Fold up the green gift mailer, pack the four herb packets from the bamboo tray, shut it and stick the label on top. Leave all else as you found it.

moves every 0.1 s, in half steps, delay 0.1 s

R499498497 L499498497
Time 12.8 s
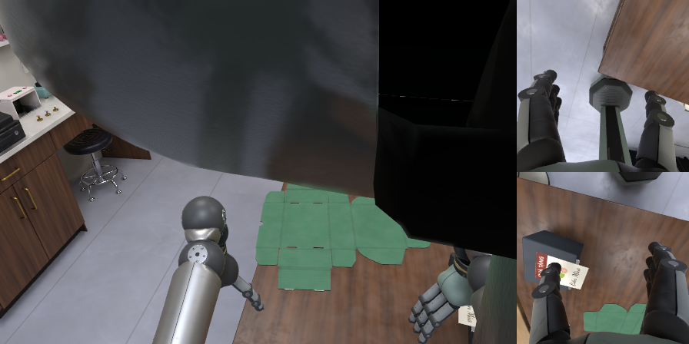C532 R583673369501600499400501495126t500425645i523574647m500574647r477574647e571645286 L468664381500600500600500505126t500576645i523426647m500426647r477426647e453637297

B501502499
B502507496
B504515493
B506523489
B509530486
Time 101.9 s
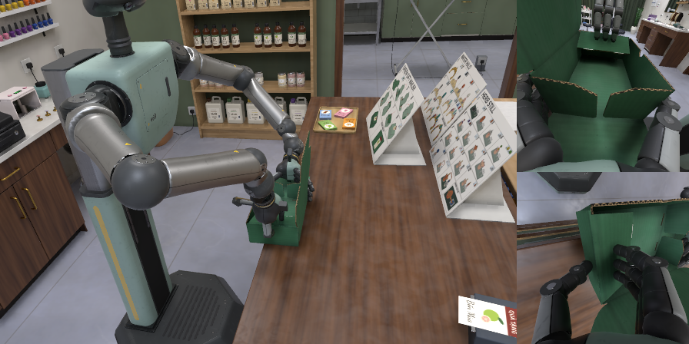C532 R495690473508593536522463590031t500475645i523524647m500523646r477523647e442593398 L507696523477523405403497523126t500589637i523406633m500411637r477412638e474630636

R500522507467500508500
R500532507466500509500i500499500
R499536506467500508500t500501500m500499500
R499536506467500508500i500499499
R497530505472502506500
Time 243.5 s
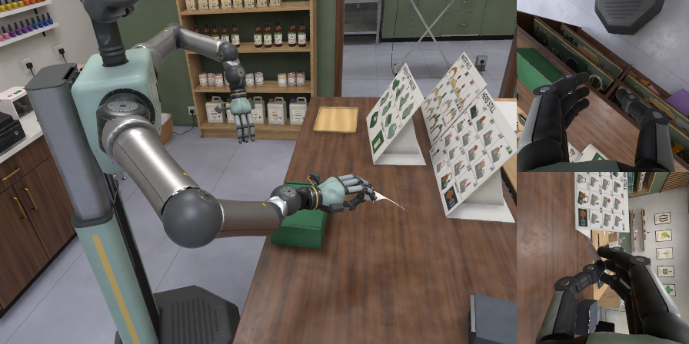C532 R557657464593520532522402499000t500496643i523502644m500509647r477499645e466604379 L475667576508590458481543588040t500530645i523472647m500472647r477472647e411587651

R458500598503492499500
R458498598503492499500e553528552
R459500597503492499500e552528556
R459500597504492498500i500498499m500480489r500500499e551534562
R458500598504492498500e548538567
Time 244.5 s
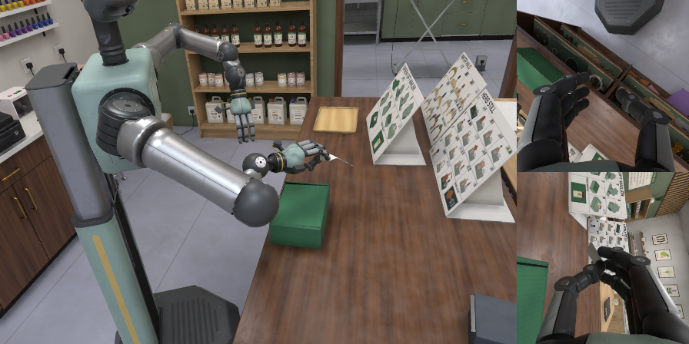C532 R535658519586518547522403497000t500496643i523502645m500509646r477500644e489624415 L475668576508590458481543588040t500530645i523472647m500472647r477472647e411587651

R457500596504492498500e517540586
R459498597504492498500m500479488r500500501e512536590
R460498595503492499500e507530587
R466498573502494501500e504520566
R482500533502496501500e502508532
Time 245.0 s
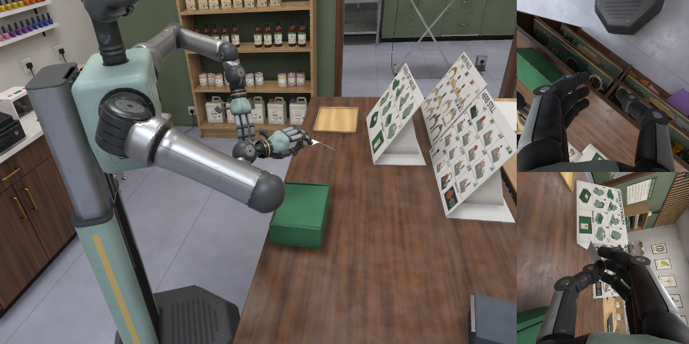C532 R525658544583517553522403496000t500496643i523502645m500508646r477500645e492633437 L475668576508590458481543588040t500530645i523472647m500472647r477472647e411587651

hold
R499498494
hold
hold
hold
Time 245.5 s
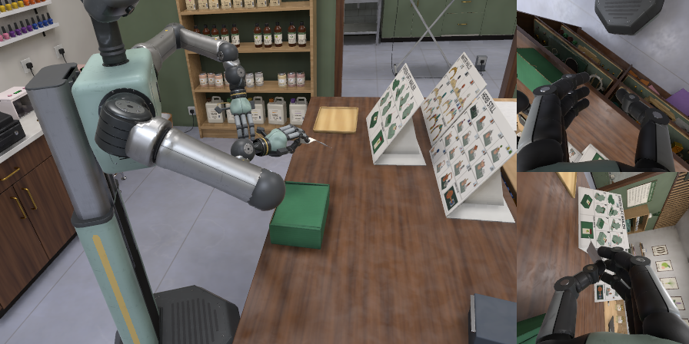C532 R525658545582516554522403495000t500496643i523502645m500508646r477501645e492633438 L475668576508590458481543588040t500530645i523472647m500472647r477472647e411587651

R497498498
R496500495
R497500493
Ri500498500m500478487r500498499
hold
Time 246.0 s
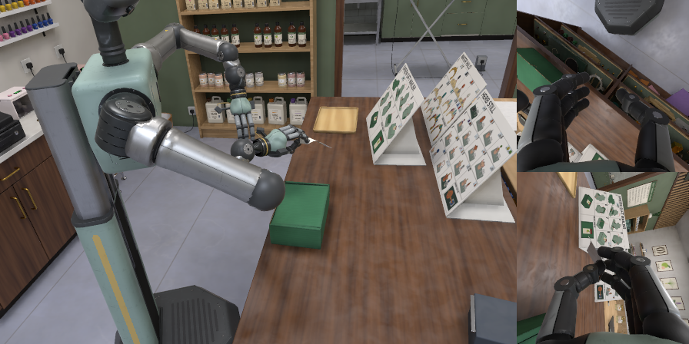C532 R525659545582516554522403495000t500496643i523502645m500508646r477500645e492633438 L475668576508590458481543588040t500530645i523472647m500472647r477472647e411587651

hold
B498500496
B494501485
B488502469
B482503455
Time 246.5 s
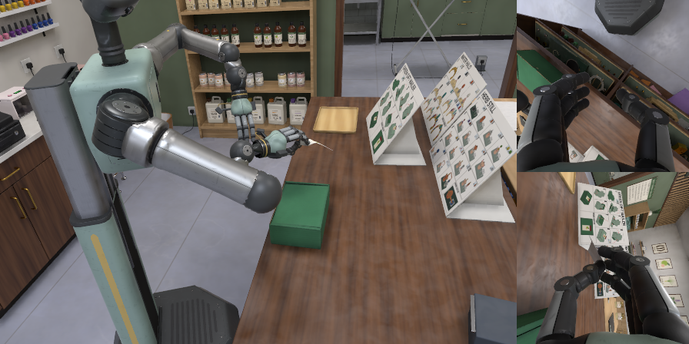C532 R524659538585517550522403495000t500496643i523502645m500508646r477500645e486633433 L476668572505590457485543589040t500530645i523472647m500472647r477472647e415587649

Rt500512494i500497498r500499500 B477504443
B474504435
B473505431
B473505433
B475504437
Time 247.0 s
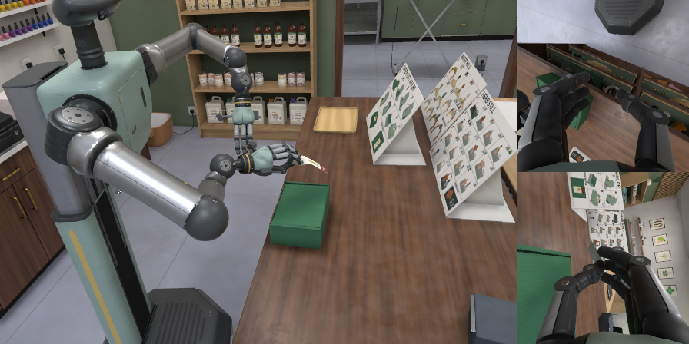C532 R514659505594516529520403489000t500496643i523502645m500508646r477500645e452633412 L476667549495590457507543590040t500530645i523472647m500472647r477472647e435587639

B479503446
B484503460
B490502475
B497500490
hold
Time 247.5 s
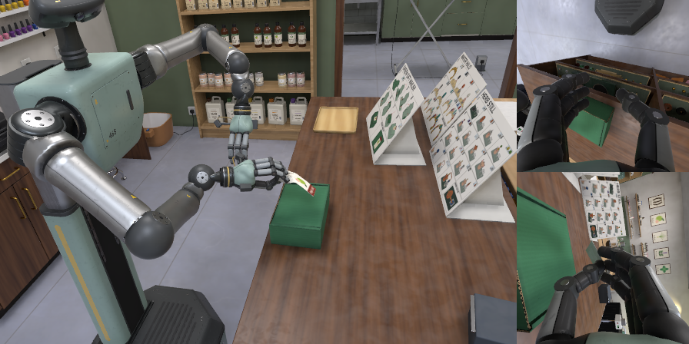C532 R505658488597516516518403487000t500496643i523502645m500508646r477500645e432633404 L473667537490590458519543588040t500530645i523472647m500472647r477472647e445587631

hold
hold
hold
hold
hold
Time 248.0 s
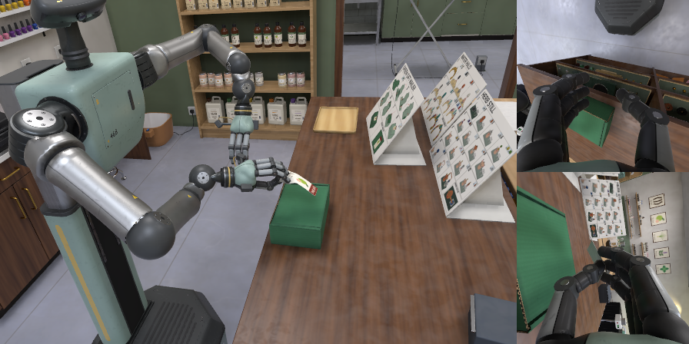C532 R505658488597516516519403487000t500496643i523502645m500508646r477500645e432633404 L473668537490590458519543588040t500530645i523472647m500472647r477472647e445587631

hold
hold
hold
R510512506515500495500 L537500490506496499500t500498500i500502500m500502500r500502500
R522528514529500492500 L577502482511492497500t500495500i500506500m500506500r500506500
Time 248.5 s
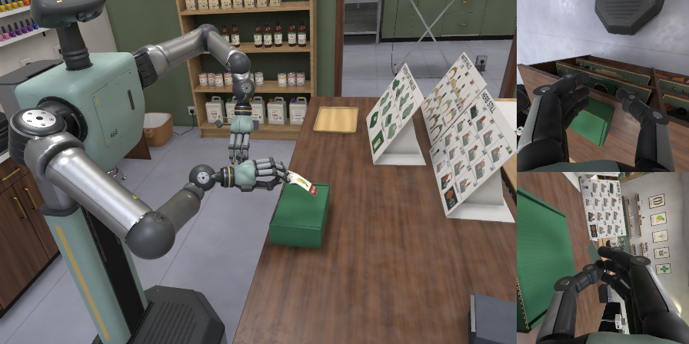C532 R506659489598514516517403483000t500496643i523502645m500508646r477500645e432634404 L477668537491591459518542589040t500529645i523472647m500472647r477472647e448587629

R524550510525500494500t500514493m500478487e492530521 L594504478514490500500t500491500i500509500m500509500r500509500
R516562505515498498500t500515492i500496498r500498499e493526519 L593504480514490500500t500490500i500510500m500510500r500511500
R501550503510496506500m500477486e493510500 L590502481514490497500t500493498i500504499m500504499r500504499
R487526502507494516500t500512494i500498499m500479488r500500499 L587502481515490495500t500499500i500501500m500501500r500501500
R483516501504492519500t500515492i500496498m500477486r500499499 L588500479515490495500t500498500i500503500m500502500r500502500
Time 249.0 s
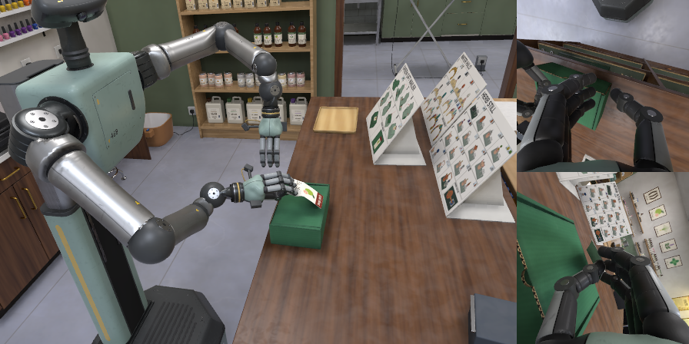C532 R510672491597514520521407469000t500496643i523502645m500508646r477500645e430639406 L503669532495596471510530595021t500520644i523481646m500481646r477481646e464582612

R486516500503490521500t500513493i500497499m500478487 L589502478514490497500t500497500i500502500m500502500r500502500e550484416
R488516500505490522500r500499500 L591504479514490497500t500486495i500508498m500508498r500508498e546484411
R488516500506490525500t500516491i500495498m500477486r500498499 L593502480512490496500t500499500i500501500m500502500r500502500
R488514500507490526500t500517490i500494497m500476485r500497499 L590502481514490497500t500497499i500503499m500502499r500502499
R488514500506490525500t500520488i500493496m500475484r500495498 L583502484514492497500t500505503i500498501m500498501r500498501
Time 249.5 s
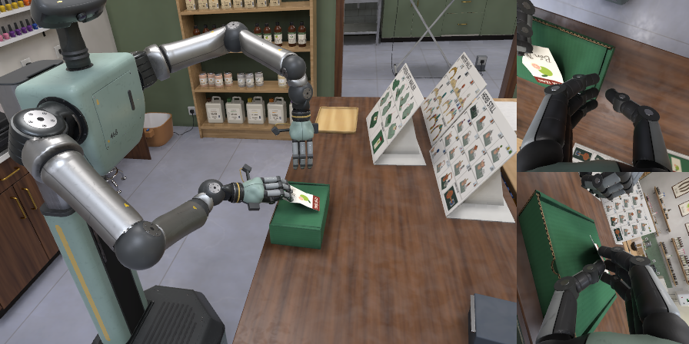C532 R507678492590533530542416466000t500496643i523502645m500508646r477500645e427633396 L529671527498598483501517598011t500514643i523486646m500486646r477486646e476580587

R491510499502494515500e496482481 L551500487508494495500
R494502499m500474484r500497499
Ri500494497 L498498503501500498500
hold
hold
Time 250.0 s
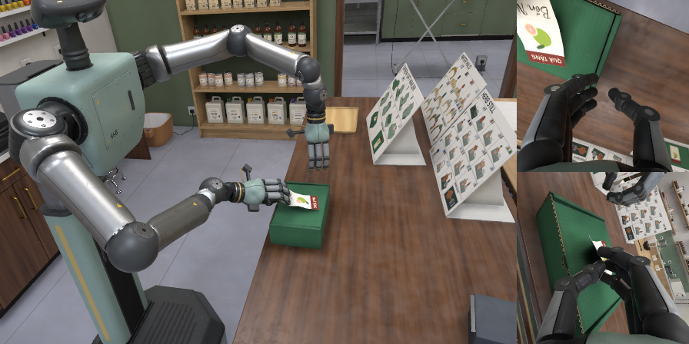C532 R506679492586539532549419467000t500496643i523502645m500508646r477499645e426631394 L535671525500599486499514599016t500518645i523484647m500484646r477484646e478580580

R502474501499504497500 L497500498
R505452503498508492500
R509460508495516485500e527502536
R513482510493522481500e541512566
R514492511492524479500
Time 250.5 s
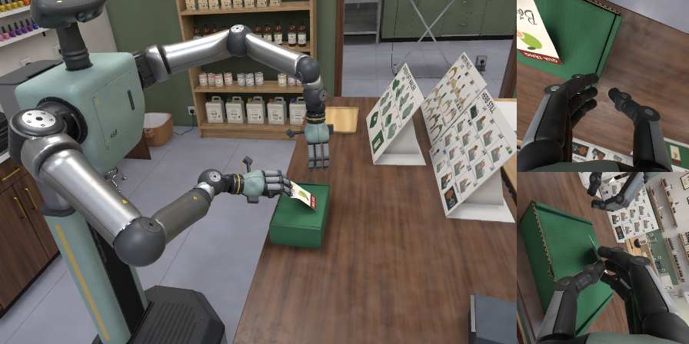C532 R508672493592531522537414465000t500496643i523502645m500508646r477499645e432631401 L535671525500599486499514599016t500518645i523484647m500484646r477484646e478580580

R515496510492526479500
R514496508490526478500e526542606
R511496509491524480500e502558595
R500504504498514496500t500519489m500473483e486546541
R490512501503502511500
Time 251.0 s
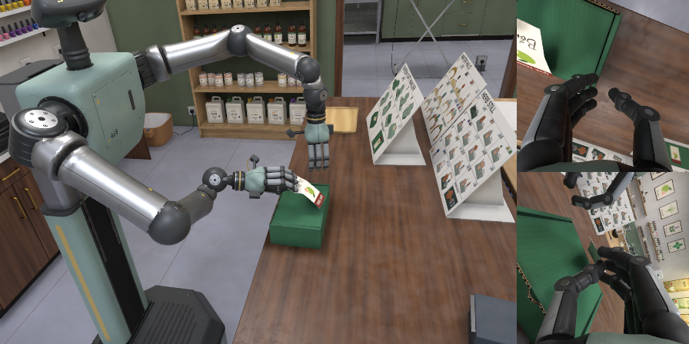C532 R512671495598519502519408465000t500496643i523502645m500508646r477499645e436641422 L535671525500599486499514599016t500518645i523484647m500484646r477484646e478580580

R486518496504494517500
R487518499506492520500
R487516502507492523500
R487516502506490525500
R486514500506490525500
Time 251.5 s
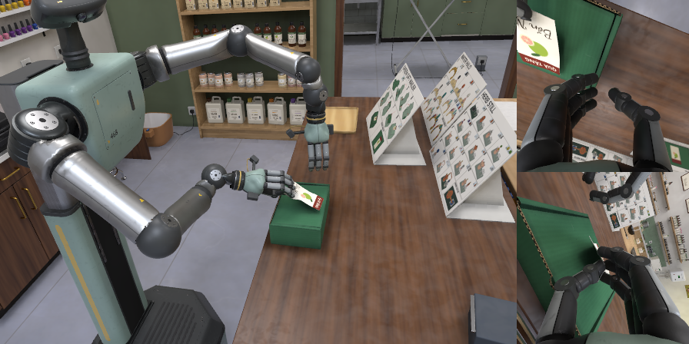C532 R509677496592537510538416463000t500496643i523502645m500508646r477499645e430642411 L535671525500599486499514599016t500518645i523484647m500484646r477484646e478580580

R485514498507490523500e444534461
R490508496505492515500
hold
hold
hold
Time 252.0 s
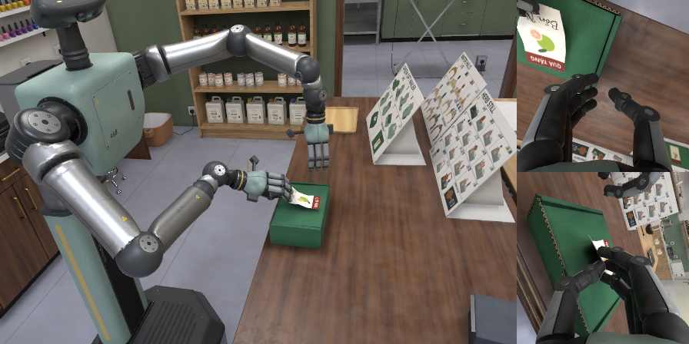C532 R508679496587547515549422462000t500496643i523502645m500508646r477499645e422647406 L535671525500599486499514599016t500518645i523484647m500484646r477484646e478580580

L498500487502484501500
L498502473503468502500
Ri500495498m500472482r500498499 L497502467506464501500
L500500467506464501500
L498500468506464501500
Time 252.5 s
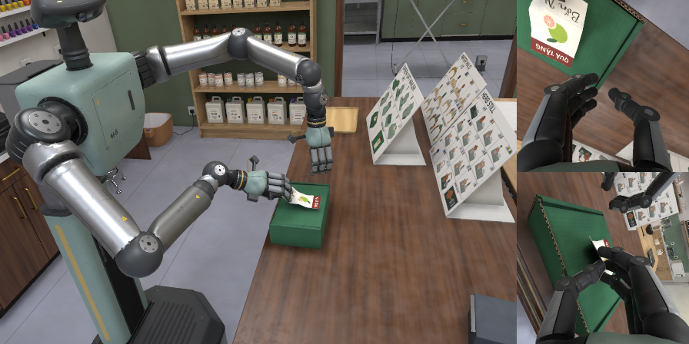C532 R508679496587547516549422462000t500496643i523502645m500508646r477499645e422647406 L536672519502599490474510596016t500518645i523484647m500484646r477484646e480582573

L498502468505464503500e506500449
L498502468505464503500e503492450
L498500468506464501500e502496447
L497502470506464501500e502506447
L497502467506464501500e499502448
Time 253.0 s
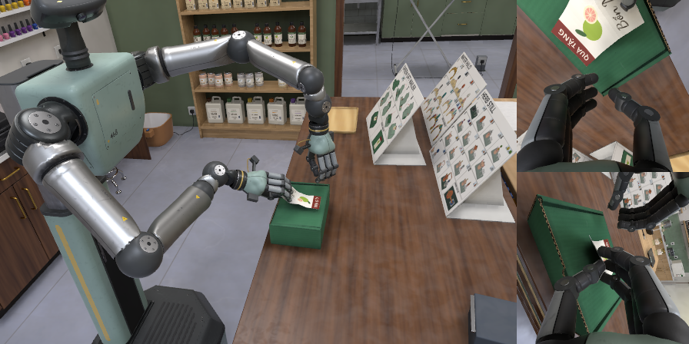C532 R508679496587547516549422462000t500496643i523502645m500508646r477499645e422647406 L536673511502600496442504582016t500518645i523484647m500484646r477484646e481581561

L493506458504468500500e498504442
L488510448503476502500
L478518430502488501500
L471526418
L474530446
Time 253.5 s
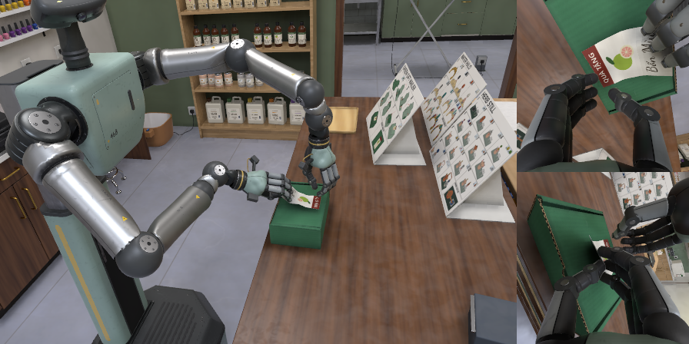C532 R508679496587547516549422462000t500496643i523502645m500508646r477499645e422647406 L532677494501600499428502570016t500518645i523484647m500484646r477484646e480585545

L481530486
L491522504
L494514506
L496506502
Ri500493497r500499500
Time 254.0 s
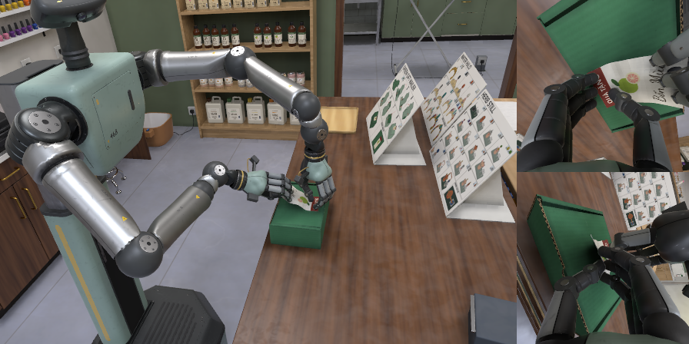C532 R508679496587547516549422462000t500496643i523503645m500508645r477499645e422647406 L530682492501600499429502570015t500518645i523484647m500485646r477484646e480588544

hold
Lm500498501
L498504503t500500499
hold
Lm500497502
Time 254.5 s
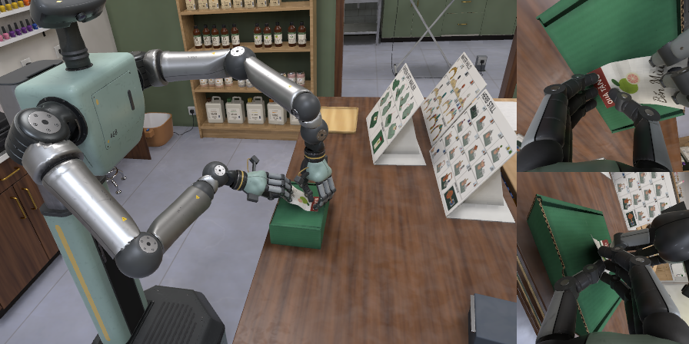C532 R508679496587547516549422462000t500496643i523503645m500508645r477500645e422647406 L530682492501600498429502570015t500518645i523484647m500485646r477484646e480588544

hold
hold
L498506503m500496502
hold
hold
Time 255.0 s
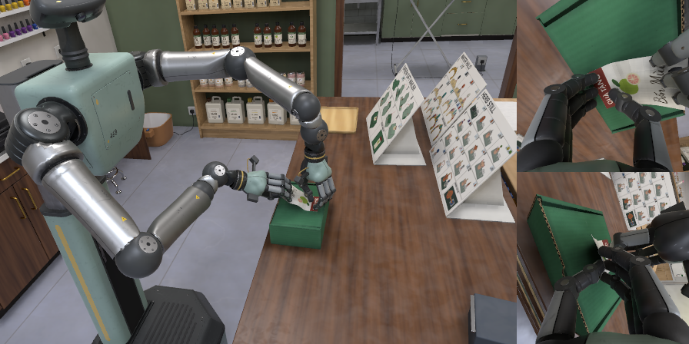C532 R508679496587547516549422462000t500496643i523503645m500507645r477500646e422647406 L530683492501600498429502570015t500518644i523484646m500486646r477484646e480588544

Rt500514492i500494497m500481489r500498499 Lt500499501m500495502
Rt500505498i500498499m500493497r500499500
Rt500499500i500501500m500501500r500501500
Lm500494502
Rt500499500i500501500m500501500r500501500 L497504501m500494502
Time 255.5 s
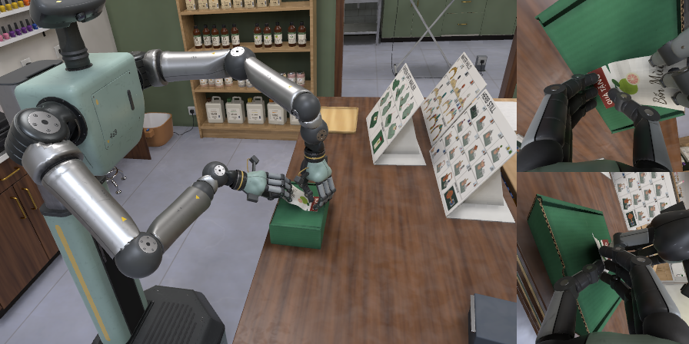C532 R508679496587547516549422462000t500494644i523505646m500509646r477501646e422647406 L530683492501600499429502570016t500517645i523484647m500484647r477484646e480588544

Rm500501500r500502500 Lm500496501
Rt500497500i500503500m500503500r500504500
Rt500492500i500508500m500507500r500509500 Lt500501500
Rt500485500i500511500m500511500r500515500 Lm500497501
Rt500483501i500511501m500510501r500514501
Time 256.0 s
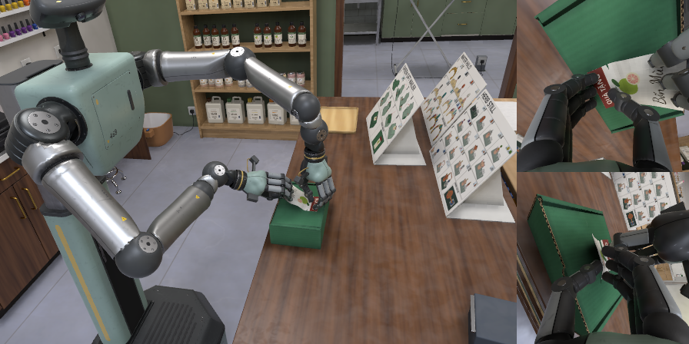C532 R507679496587547516549422462010t500488644i523511646m500515646r477509646e422647406 L530683492501600499429502570016t500517645i523484646m500483647r477484646e480588544

Rt500484501m500506501r500510501
Rt500488501m500502501 L499504502m500498501
R494498501t500492500i500502500m500499500
R477494507 Lt500501500
R457490513498500499500t500499500r500501500 Lt500501501
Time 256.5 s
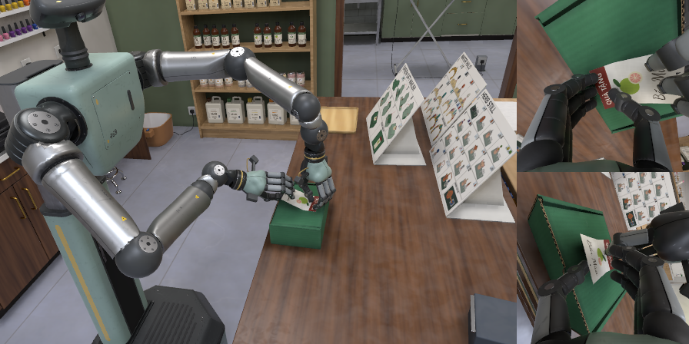C532 R506679496587547515549422462032t500471645i523518646m500520647r477518646e423647406 L530683492501600499429502570016t500518645i523484646m500484647r477485646e480588544

R444486517t500502500m500499500 Lt500501501
R442484513499502502500t500504500e536464506
R441480489499502502500t500506499e534450491 Lm500501499
R444478458t500507500 Lm500502499
R443478436 Lt500500501
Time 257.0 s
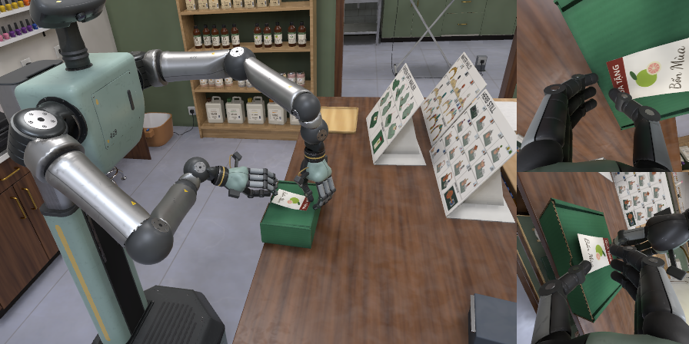C532 R492674494587547515549421462027t500475645i523519646m500519646r477519647e431635404 L530682492501600499429501570018t500518645i523484647m500483647r477484646e479588543

R443476422t500504500e500452458
R443476417e470490450 L499504502
R445478421e442522445 Lt500499500
R465486450e453522462
R488494481
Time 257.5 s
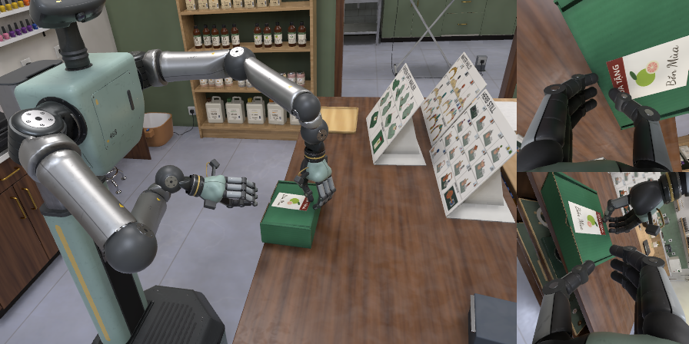C532 R478668475587548515550422462023t500479645i523519646m500519646r477519647e424632392 L530682492501600499429501570017t500518645i523484647m500484647r477484646e480588543

hold
R501498503498500499500
hold
hold
hold
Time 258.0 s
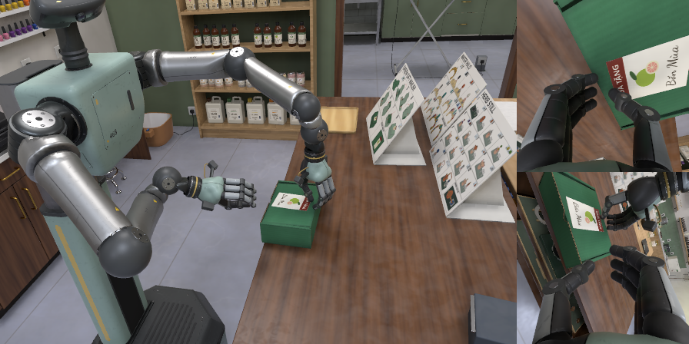C532 R479668474587547514549421463023t500479645i523519646m500519646r477519647e423632391 L530682492501600499429501570017t500518645i523484647m500484647r477484646e479588543

hold
R495500504
R494500506
hold
hold
hold
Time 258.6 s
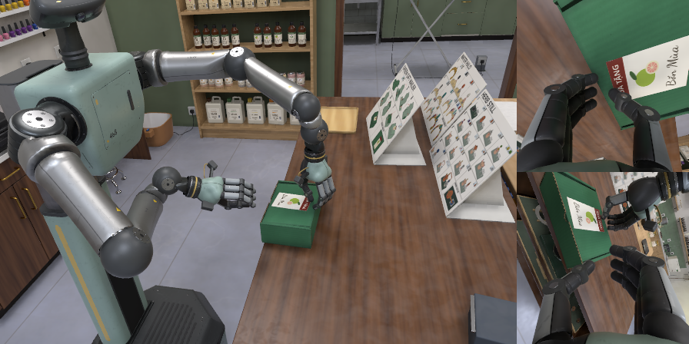C532 R478668475587547514549421463023t500479645i523519646m500519646r477519647e423632392 L530682492501600499429501570017t500518645i523484647m500484647r477484646e479588543

L479496508498490499500t500499499
L456488515498482499500e508482555
L441486522498476499500e506476563
L434492523498474499500t500501500e504486559
L438506520500476500500e501494543
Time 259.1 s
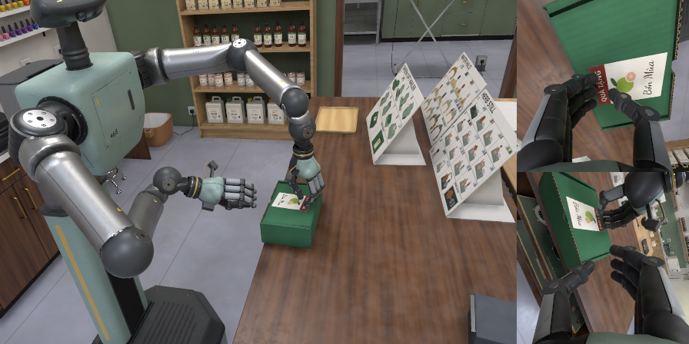C532 R478669475587548514549421463023t500479645i523519646m500519646r477519647e423633392 L518681496502600498418503557016t500517644i523484647m500484647r477484646e481585557

L450512516500480500500e500494526
L469512512500488500500e500498512
hold
L496500502
hold
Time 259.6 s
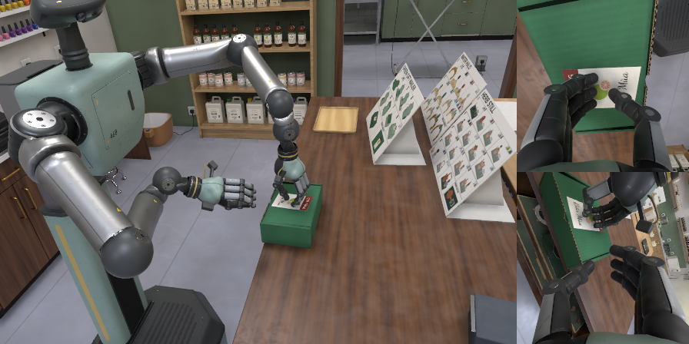C532 R479669475587548514549421463023t500479645i523519646m500519646r477519647e423633392 L512683498503600499413503549016t500517644i523484647m500484647r477484646e481583562

L497500501
L497502501
hold
L497504501
hold
L497504501501500503500
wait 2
L496504502500500500500t500503500i500497500m500498500r500496501
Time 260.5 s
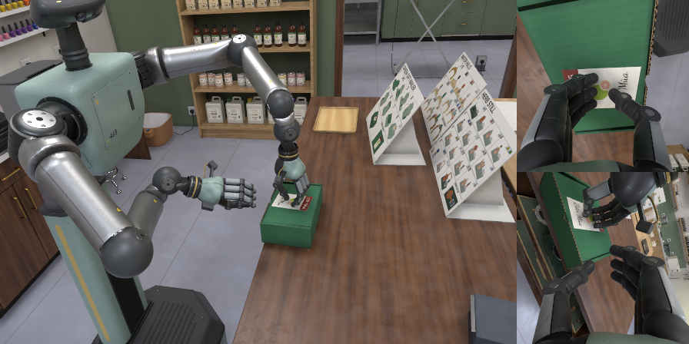C532 R478669475587548514549421463023t500479645i523519646m500519646r477519647e423633392 L512683498502600499413502549016t500518644i523485646m500484646r477485646e481584561

Lt500506500i500492500m500493500r500492501
Lt500510500i500487500m500489500r500487501
Lt500514501i500483500m500484501r500482501
Lt500518500i500481499m500481500r500478500
L500504500t500517500i500479500m500479500r500475500
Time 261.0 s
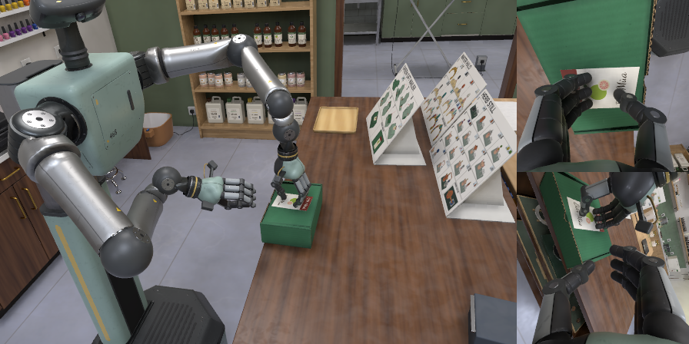C532 R478668475587547514549421463023t500479645i523519646m500519646r477519647e423633392 L511683498502600499413503548042t500530645i523470646m500471646r477471646e481584561

Li500479499m500480499r500475499
Lt500510500i500480499m500480499r500477498
Lt500509500i500481498m500481498r500479497
Lt500510500i500483498m500482498r500481497
Lt500511500i500492499m500486498r500499501
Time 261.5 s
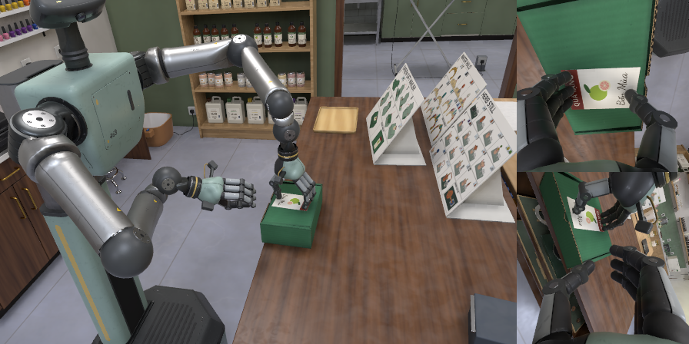C532 R479669475587548514549421463023t500479645i523519646m500519646r477519647e423632392 L512683498502600499413503548085t500545645i523441644m500443645r477439644e481584561

L496504502t500511500i500505502m500502501r500508503
Lt500510500i500510503m500510502r500512503
Lm500511503
L496504502t500502500i500508501r500509501
Lt500494500i500506501m500505501r500506501
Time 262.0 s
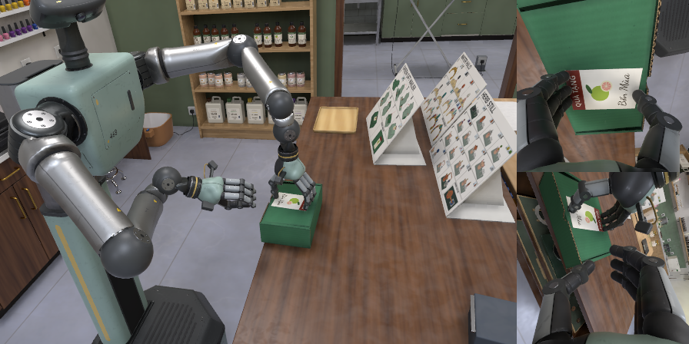C532 R478669475587547514549421463023t500479645i523519646m500519646r477519647e423633392 L512683498503600498413503548093t500556645i523444646m500446646r477445646e481584561

L495506504t500482500i500510501m500510501r500509501
L495506504t500473499i500515501m500515501r500513501
hold
Lt500477499i500514501m500513501r500511501
Lt500480499i500513501m500512501r500509501
Lt500483500i500511501m500510501r500507501
L496504502t500486500i500510501m500509501r500506501
Lt500487500i500509501m500508501r500505501
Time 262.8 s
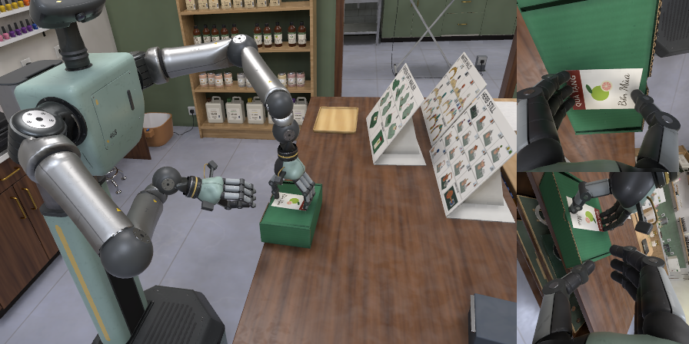C532 R478668475587547514549421463023t500479645i523519646m500519646r477519647e423633392 L512683498503600498412504548089t500553645i523444647m500446647r477448647e481584561

Lt500488500
Lt500489500i500508501m500507501
Lm500507500
L498506503
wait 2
L501504503
L506506501501498503500
L512506500
L514506500501496503500
L514506500t500489500i500507500r500503500
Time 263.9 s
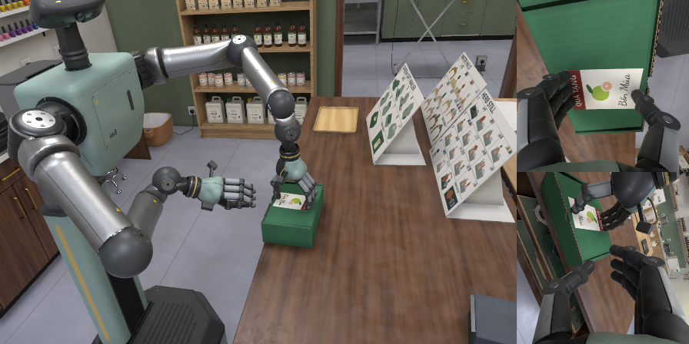C532 R478668475587547514549421463023t500479645i523519646m500519646r477519647e423632392 L514683497503600498412504547089t500554645i523445647m500447647r477449647e481584560

L514506500501496503500
L514506500t500490500i500506500
L513506501501496503500m500504501r500501501
L511506502i500504500m500502500r500501500
Lt500499500i500501500m500499500r500499500
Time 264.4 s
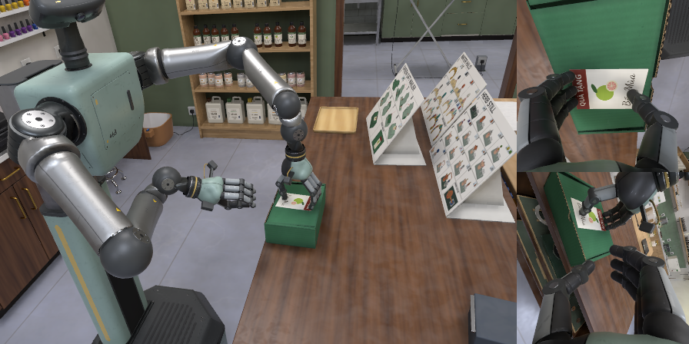C532 R478668475587547514549421463023t500479645i523519646m500519646r477519647e423632392 L517683496503600498410503544074t500545645i523452647m500454647r477454647e481585557

Lt500502500
Lt500503500i500498500m500496500r500496500
Lt500504500
R497496498t500497500i500504500m500504500r500504500 L501488510t500505500i500497500m500495500r500495500
R493490489t500493500i500508500m500507500r500508500e483498482 L500458519500504500500t500509501i500492501m500490501r500491501
R489486484t500490500i500511500m500510500r500511500e472498473 L497442538497514498500t500514500i500488500m500487500r500487500
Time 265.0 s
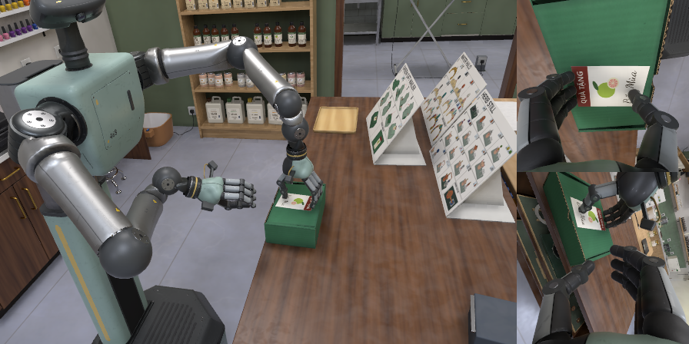C532 R479668473587548514549421463028t500477645i523522646m500522647r477522647e422632390 L518679498503600498411503545084t500551646i523449647m500449647r477449647e481582560

R486486482t500488500i500512500m500512500r500512500e470492469 L494450567493522496500t500514499i500488500m500488500r500488500
R486486484t500488500i500512500m500512500r500512500e471488468 L495464587489528495500t500510499
R488486485t500487500i500512500m500512500r500512500e471488468 L498472591489530495500r500496500
R490488482t500491500r500508500e472484469 L500472592489530495500
R489488479 L499472589490530494500
